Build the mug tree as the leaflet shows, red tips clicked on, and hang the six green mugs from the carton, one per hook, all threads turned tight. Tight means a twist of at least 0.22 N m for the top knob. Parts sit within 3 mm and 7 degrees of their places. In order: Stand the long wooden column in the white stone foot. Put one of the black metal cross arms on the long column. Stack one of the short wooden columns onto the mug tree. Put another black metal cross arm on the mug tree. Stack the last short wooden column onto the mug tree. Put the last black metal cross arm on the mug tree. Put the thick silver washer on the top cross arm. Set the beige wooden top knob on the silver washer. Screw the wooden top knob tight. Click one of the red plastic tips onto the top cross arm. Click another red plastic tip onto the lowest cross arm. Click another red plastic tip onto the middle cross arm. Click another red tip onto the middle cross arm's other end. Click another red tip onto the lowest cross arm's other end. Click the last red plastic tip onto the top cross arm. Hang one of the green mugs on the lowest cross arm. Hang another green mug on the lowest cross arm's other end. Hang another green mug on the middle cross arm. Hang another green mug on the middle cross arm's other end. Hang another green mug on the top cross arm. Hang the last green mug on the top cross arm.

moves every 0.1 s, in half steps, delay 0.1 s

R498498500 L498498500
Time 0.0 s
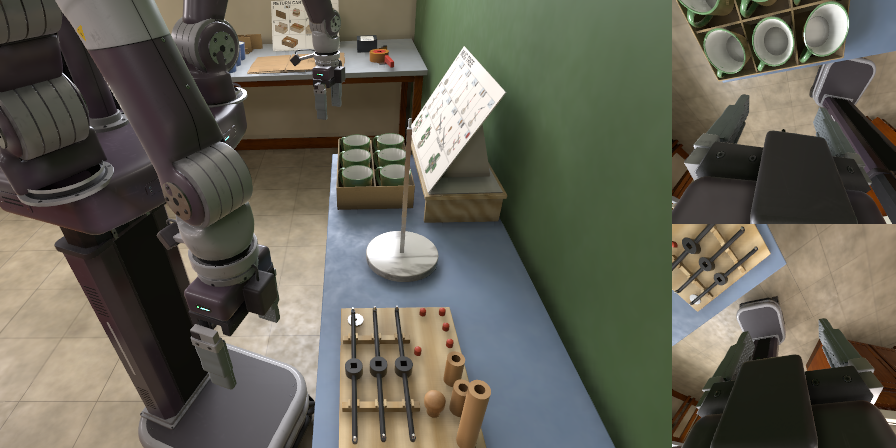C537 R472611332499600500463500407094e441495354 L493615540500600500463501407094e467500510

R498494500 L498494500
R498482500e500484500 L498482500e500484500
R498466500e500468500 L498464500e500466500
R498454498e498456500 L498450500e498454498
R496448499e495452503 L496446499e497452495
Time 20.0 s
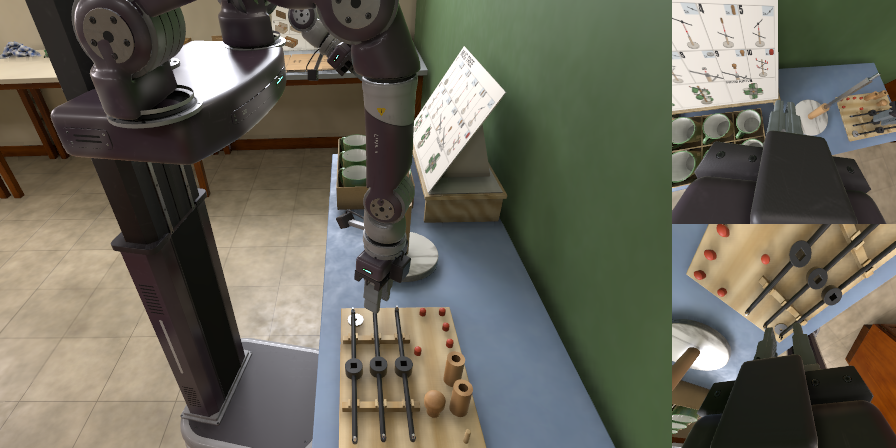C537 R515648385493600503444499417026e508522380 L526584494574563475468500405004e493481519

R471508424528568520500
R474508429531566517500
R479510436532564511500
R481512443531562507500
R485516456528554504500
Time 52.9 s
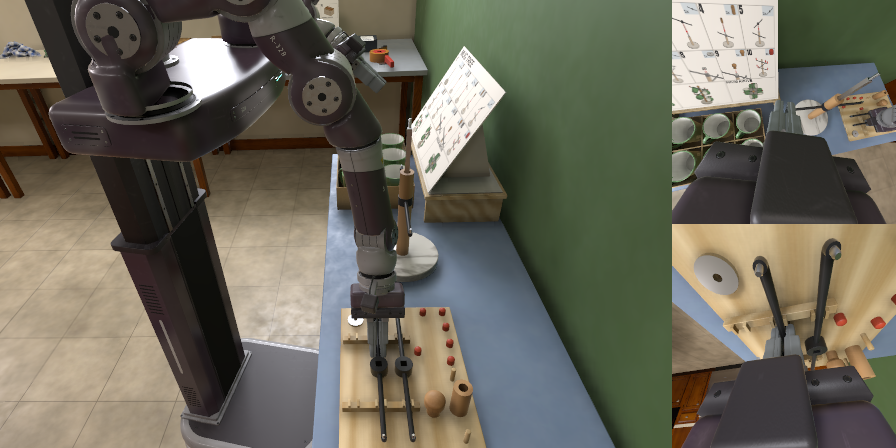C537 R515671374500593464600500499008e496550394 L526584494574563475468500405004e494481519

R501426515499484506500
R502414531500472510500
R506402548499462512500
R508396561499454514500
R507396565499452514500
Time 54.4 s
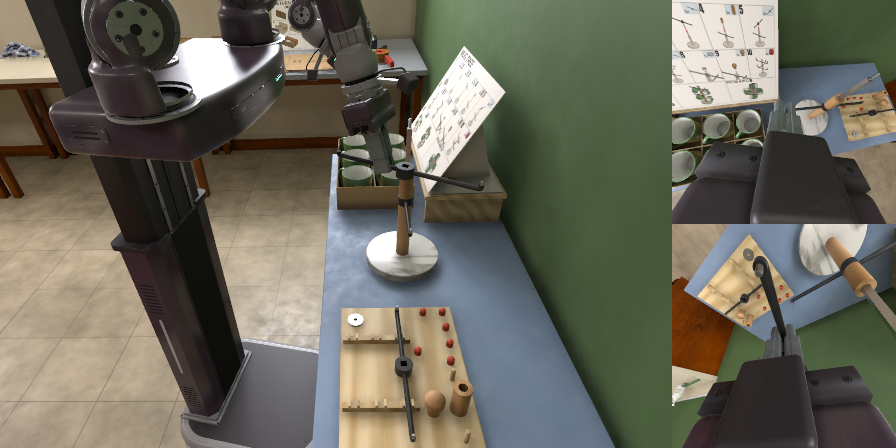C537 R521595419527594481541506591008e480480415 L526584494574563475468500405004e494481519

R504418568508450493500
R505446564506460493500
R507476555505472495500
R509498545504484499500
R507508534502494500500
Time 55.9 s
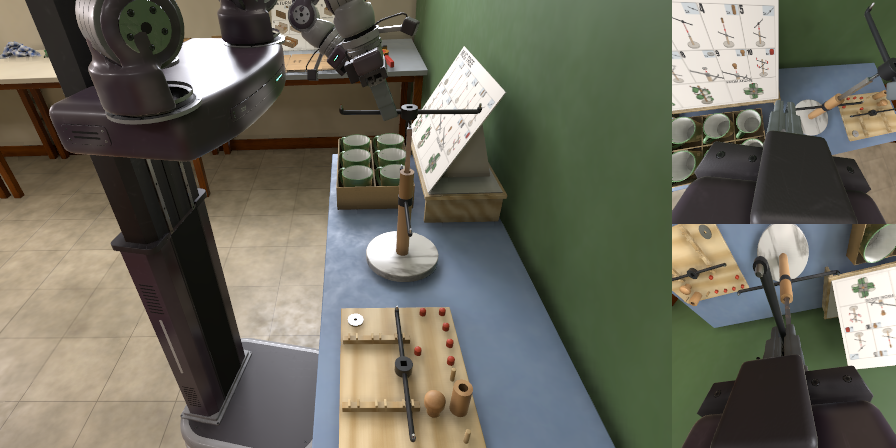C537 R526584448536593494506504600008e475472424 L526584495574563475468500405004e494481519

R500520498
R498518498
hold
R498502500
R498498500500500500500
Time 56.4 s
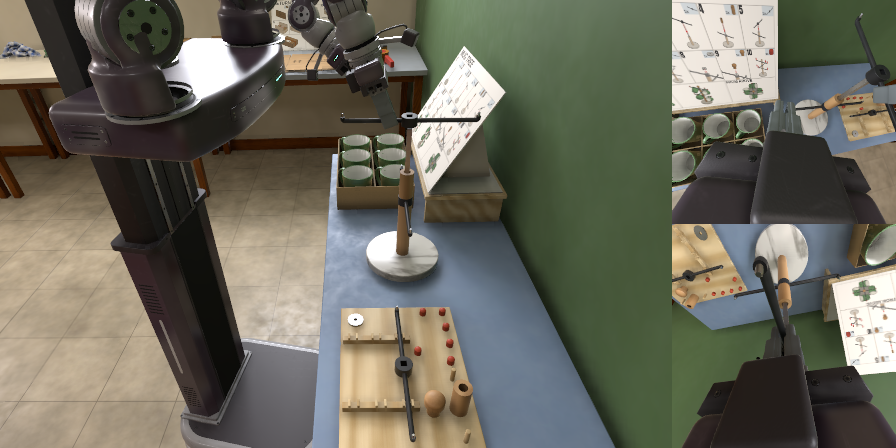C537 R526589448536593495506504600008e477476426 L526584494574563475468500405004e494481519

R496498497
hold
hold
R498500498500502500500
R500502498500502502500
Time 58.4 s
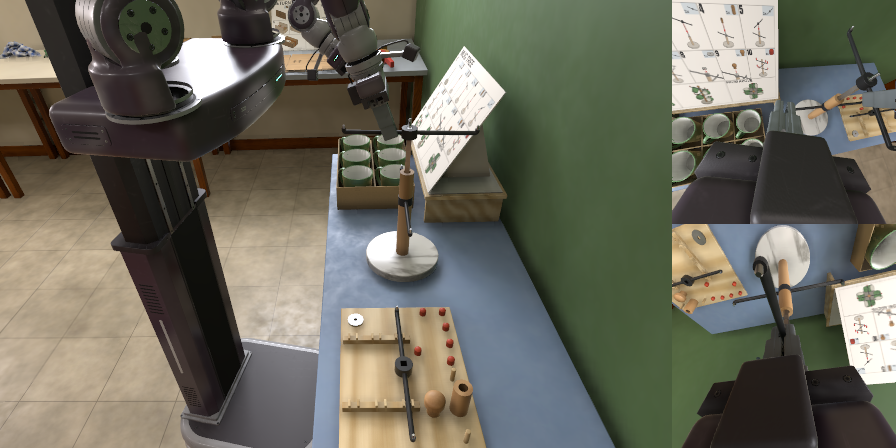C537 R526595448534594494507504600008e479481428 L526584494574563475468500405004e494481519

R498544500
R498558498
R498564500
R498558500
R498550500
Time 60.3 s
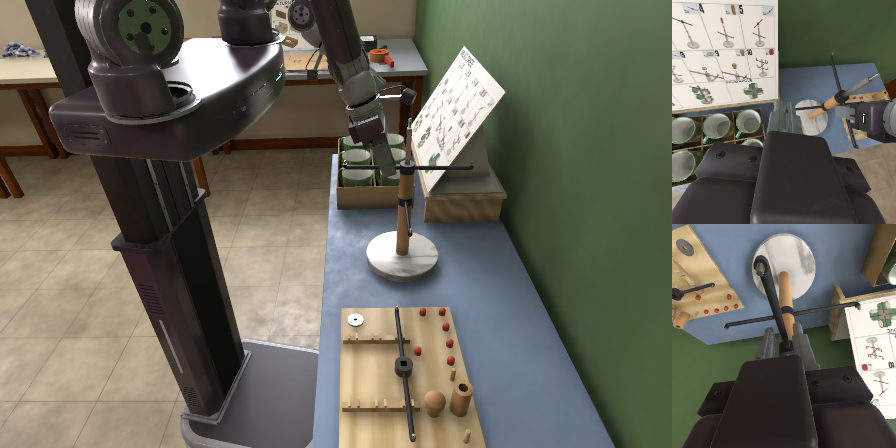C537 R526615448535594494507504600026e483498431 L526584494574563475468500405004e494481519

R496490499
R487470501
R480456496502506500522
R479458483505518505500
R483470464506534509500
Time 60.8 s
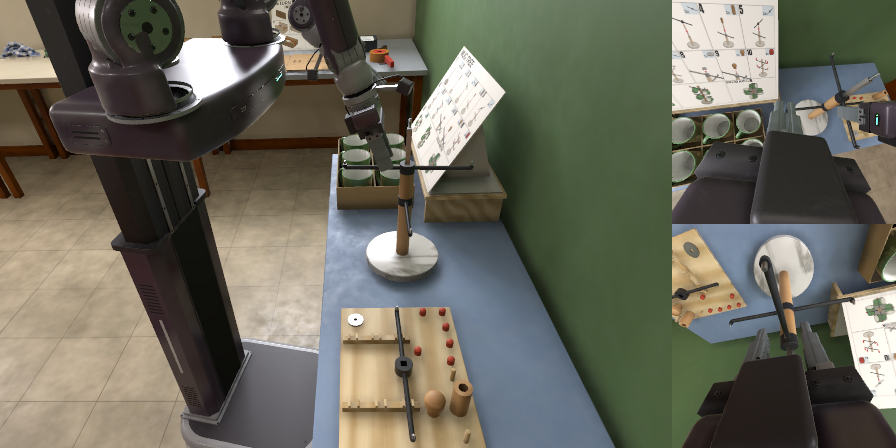C537 R524609447534594494510503599048e481493430 L526584494574563475468500405004e494481519

R490486439508550512500
R496500420509562514500
R503512407511570517500
R507522399513574517500
R511530398513572515500
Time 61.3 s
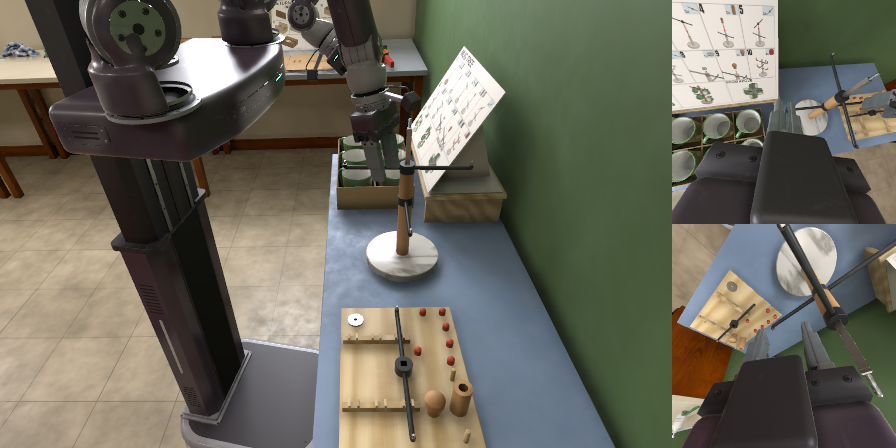C537 R523608429518598489558499582048e487487423 L526584494574563475468500405004e494481519

R515536397514574513500
R518538395514572509500
R520542396515572505500
R523544392516574501500
R525546391516574499500
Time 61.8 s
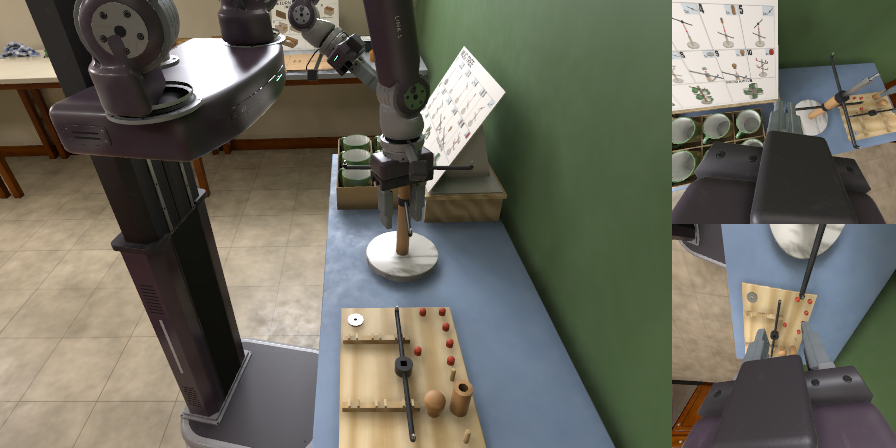C537 R528618402502600497596499527048e503493403 L526584494574563475468500405004e494481519

R525546391515572497500
R525546389515572495500
R525546389518572492500
R525546391519572490500
R525544393519572486500
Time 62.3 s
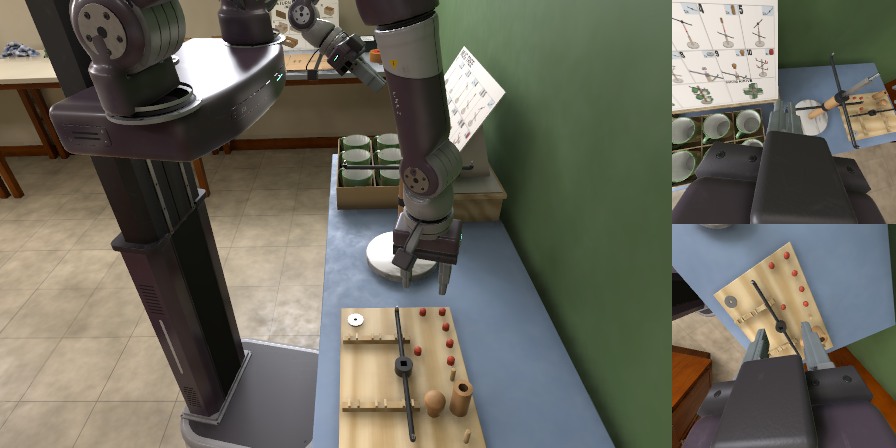C537 R535631373507599510592497461048e507507376 L526584494574563475468500405004e494481520

R525544399520570484500
R526542407521568480500
R526542416521566478500
R523542431517558479500
R520542453512542482500
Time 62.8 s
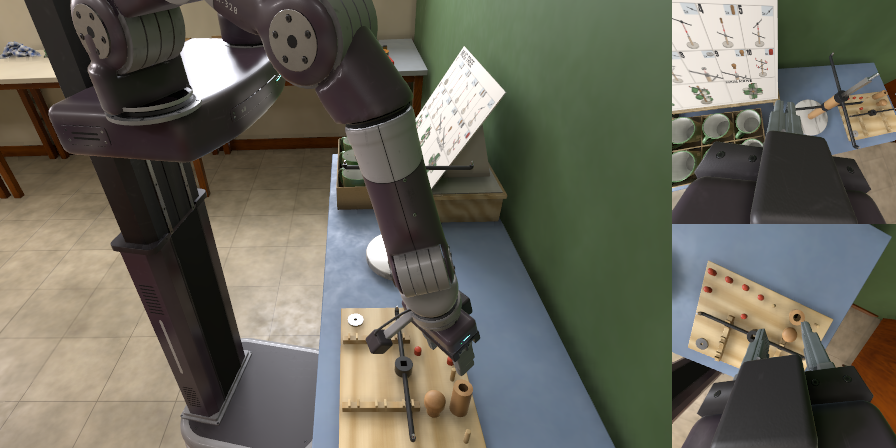C537 R542643349531594517551499414048e498525356 L526584494574563475468500405004e494481520

R515538477506524489500
R511530496
R505514503
R502502502
hold
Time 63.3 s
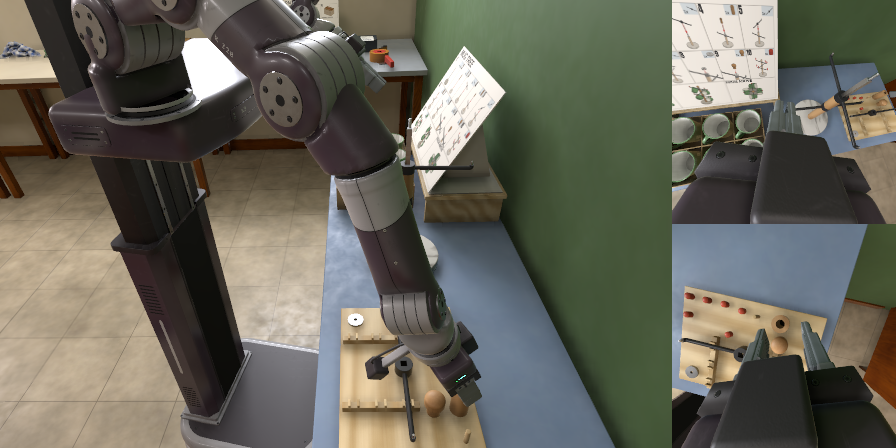C537 R545651345538591516538500407048e495537353 L526584494574563475468500405004e494481519

hold
hold
hold
R500498502
R499498504
hold
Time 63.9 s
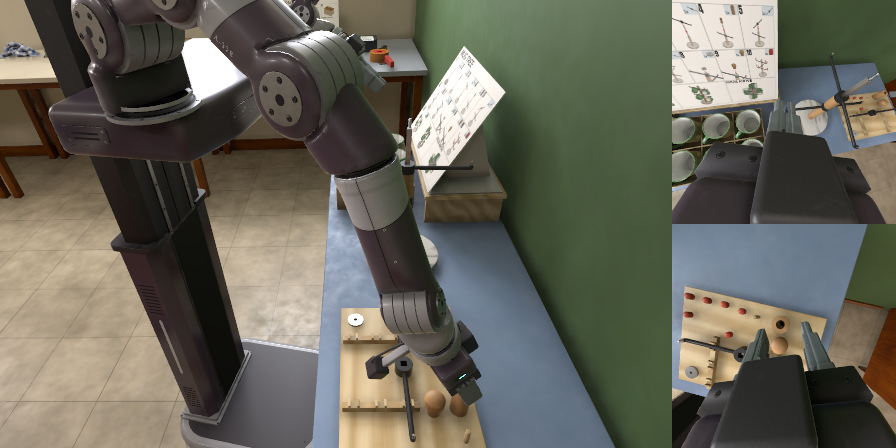C537 R545651345539591516538500407048e495537353 L526584494574563475468500405004e494481519

hold
hold
R503520507500502498500
R510542512
R512554513
R514552509
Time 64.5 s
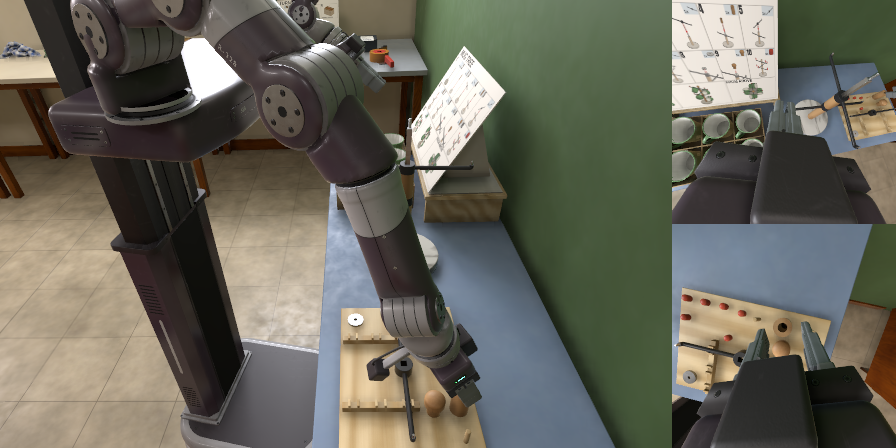C537 R546655347539591516537500407048e495541355 L526584494574563475468500405004e494481519

R511546508
R507536506
R504518501
R500504500500500498470
hold
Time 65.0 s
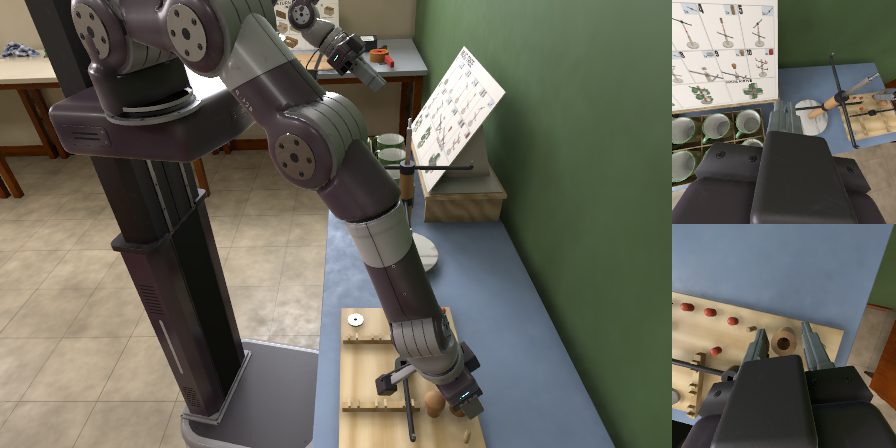C537 R549666348539591516537500407048e496553356 L526584494574563475468500405004e494481519

hold
hold
hold
hold
R498474500
R498448502
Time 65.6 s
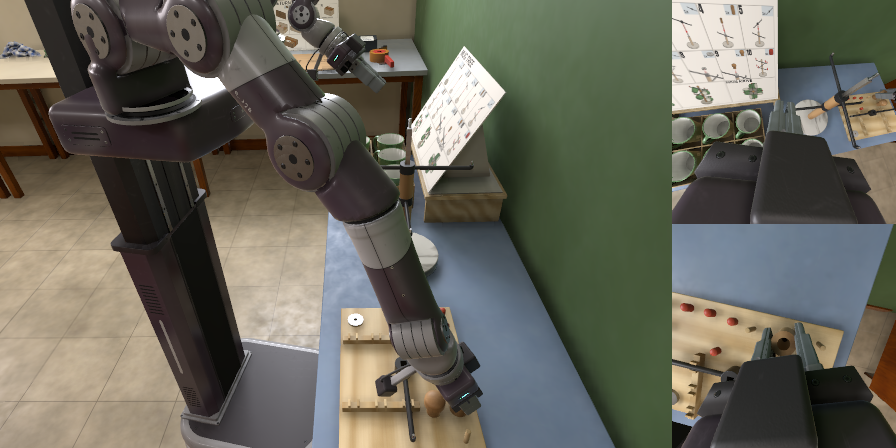C537 R549666348540590516537500407031e496553356 L526584494574563475468500405004e494481519

R497428514502498502500
R495422532503492507500
R494416556504486509500e529402516 Le498500500
R491410580506480511500
R490408594506478511500
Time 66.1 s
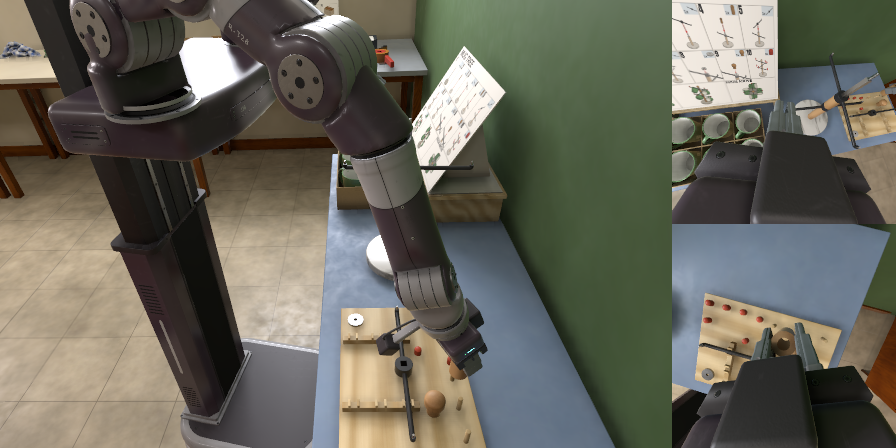C537 R548647356535592519543503410031e499534358 L526584494574563476468500405004e494481519

R489412600506480511500
R489414600506480509500
R487412601504480509500
R485414601505482507500
R487414601503482505500
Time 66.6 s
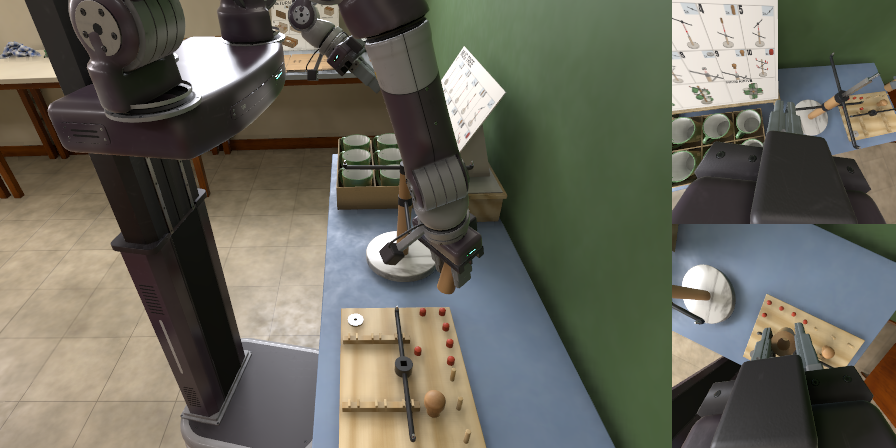C537 R546624381524593527557509418031e503509372 L526584494574563476468500405004e494481519

R485414601504482503500
R485414601502482500500
R485414599502484500500
R485414601502484498500
R483416599503484496500
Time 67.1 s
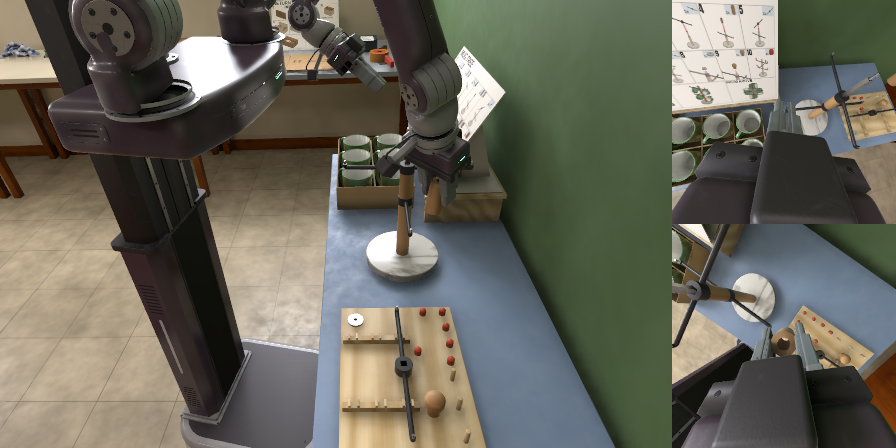C537 R543602407519593530568510428031e498489388 L526584494574563475468500405004e494481519

R483414601503484495500
R483416601503484495500
R483416601502484492500
R481424598502484490500
R482432596502484488500
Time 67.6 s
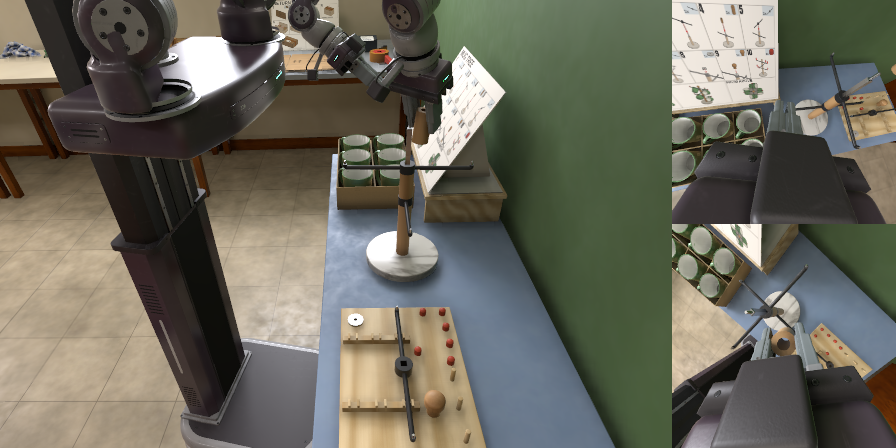C537 R539580434521592534578505438031e488473402 L526584494574563475468500405004e494481519

R484456576502486490500
R488478557499490494500
R493502531
R498518512500498498500
R498516502
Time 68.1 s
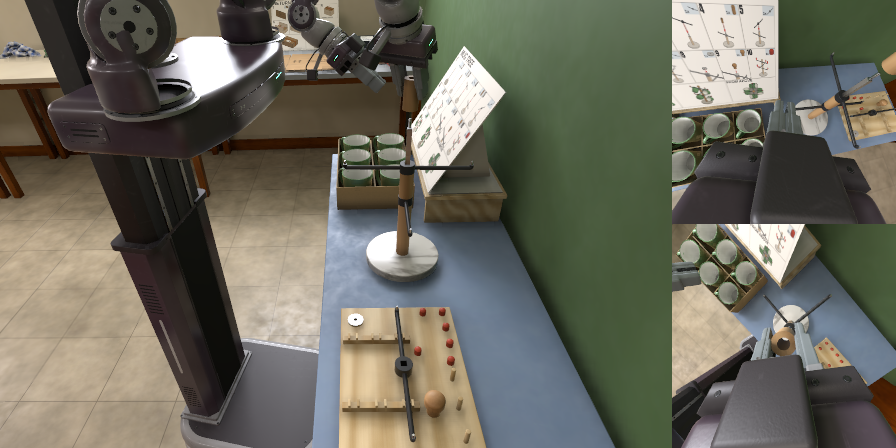C537 R537575449523591535583501445031e481468410 L526584494574563475468500405004e494481519

hold
R496498497
hold
hold
hold
hold
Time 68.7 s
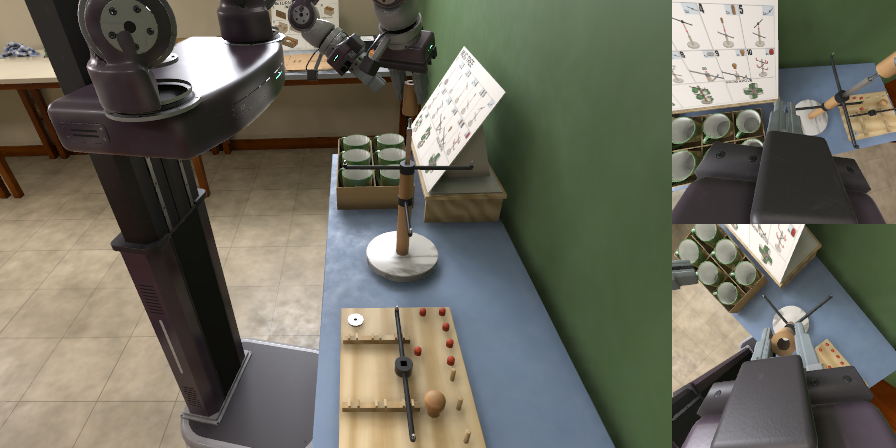C537 R537576449523591535583500445031e482470411 L526584494574563475468500405004e494481519

R497498495
hold
hold
hold
R498500498
R499502496
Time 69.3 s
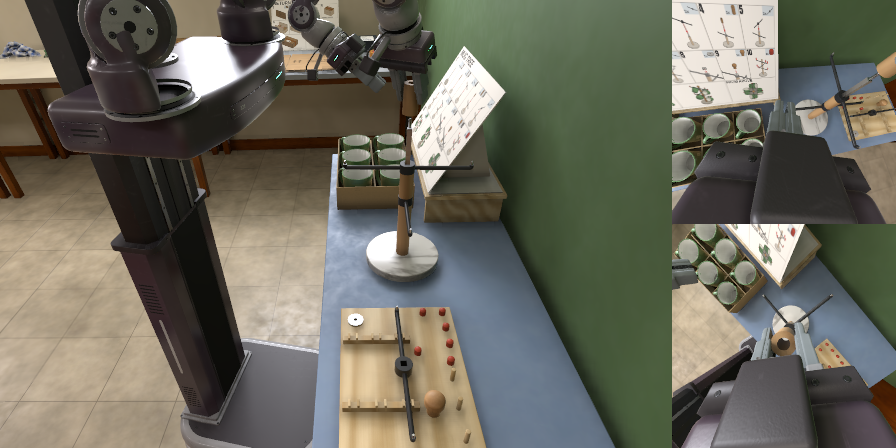C537 R537576449523591535583500445031e482470411 L526584494574563475468500405004e494481519

R499504496
R499506496
R498510498
R496512497
R496510499
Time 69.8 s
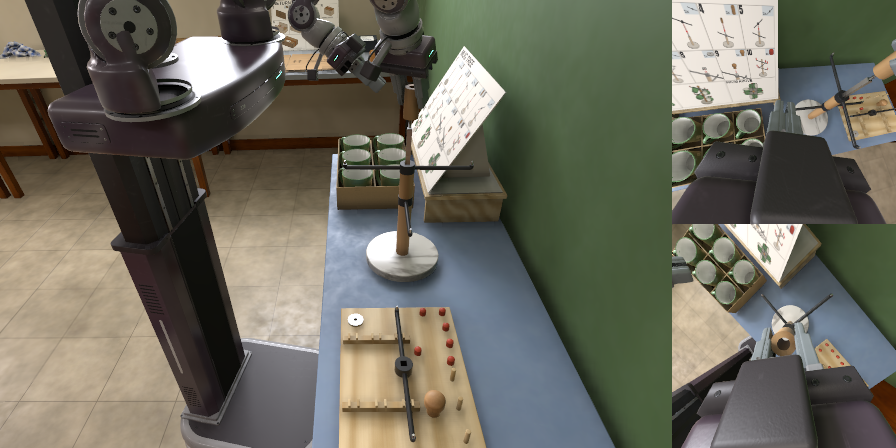C537 R537578448523591535583500445031e483471411 L526584494574563475468500405004e494481519

R496508499
R496510497
R498510498
R498510498
R498510498
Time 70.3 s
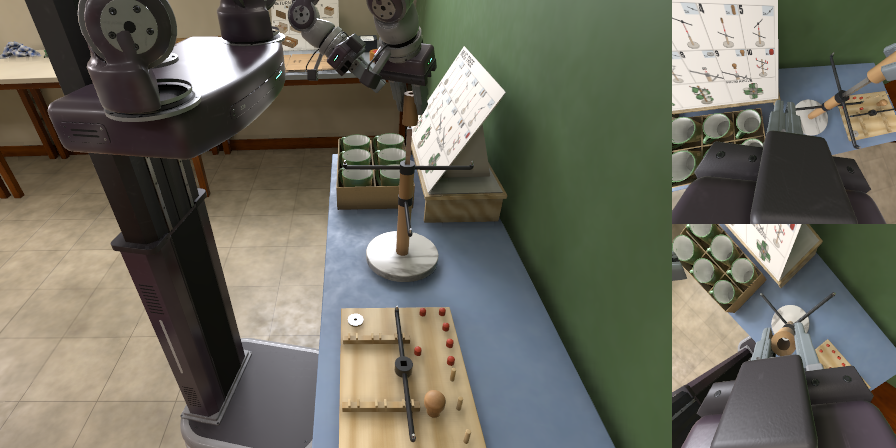C537 R537581449523591535583500445031e484473411 L526584494574563475468500405004e494481519

R498508498
R498508500
R496508499
R496506497
R498506498
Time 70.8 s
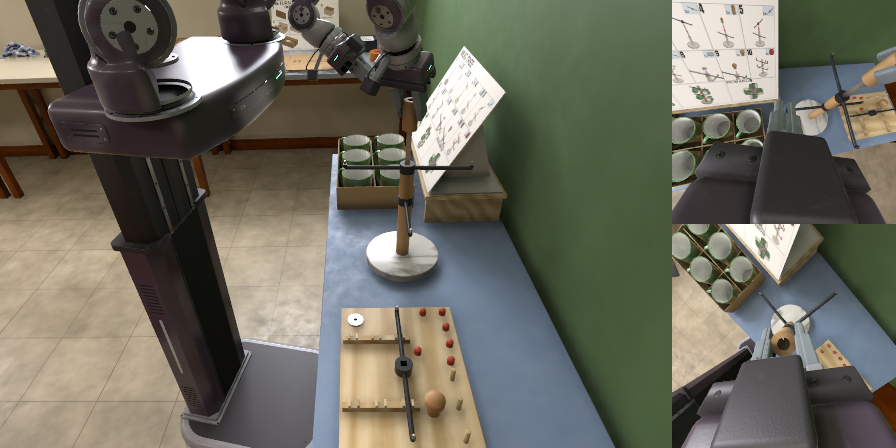C537 R537584449523591535583500445031e485476412 L526584494574563475468500405004e494481519

R498508498
R496506497
hold
hold
R498518500
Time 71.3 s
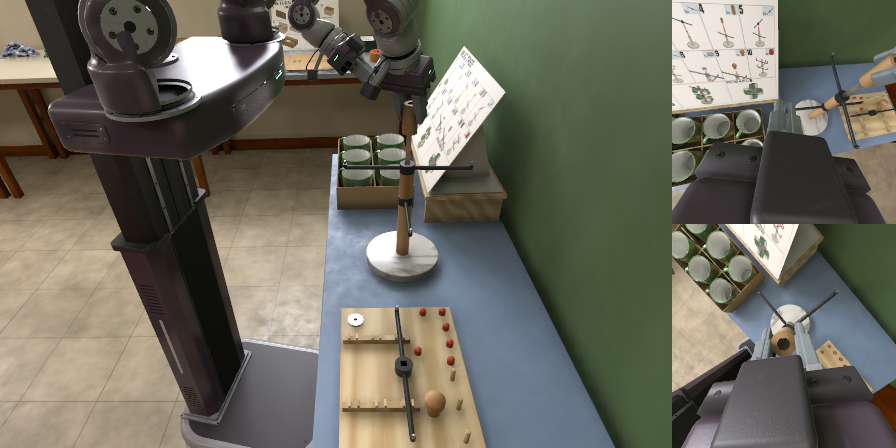C537 R537586448523591535583500445031e485477412 L526584494574563475468500405004e494481519

R498538500
R498554500e515544505
R498562498502500498500e515552505 Le498498498
R498556498
R500538498
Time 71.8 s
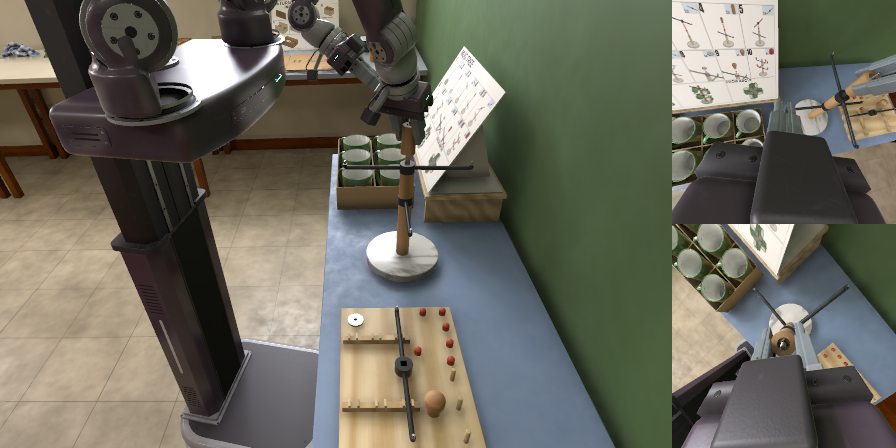C537 R537599449523590536583501445031e488486413 L526584494574563476468500405004e493481519

R498524498
R498516498
R498508498
hold
hold
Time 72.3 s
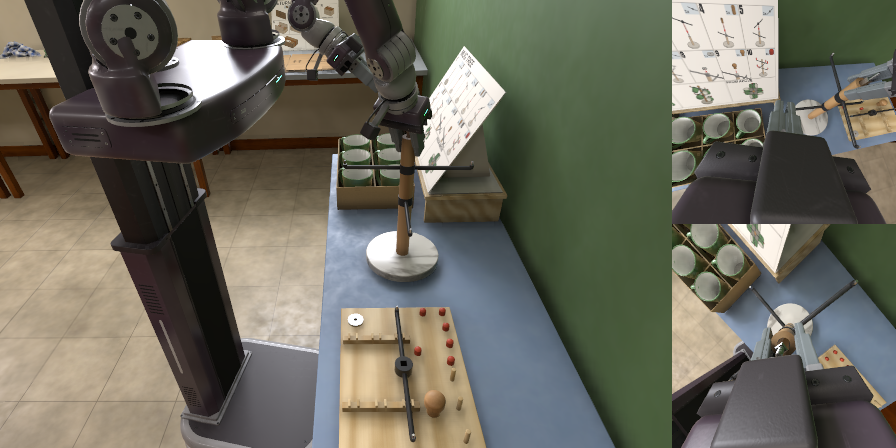C537 R537603449524590536583500445031e489492413 L526584494574563475468500405004e493481519

hold
R498498498500500500500
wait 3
R500500498500500500517
hold
hold
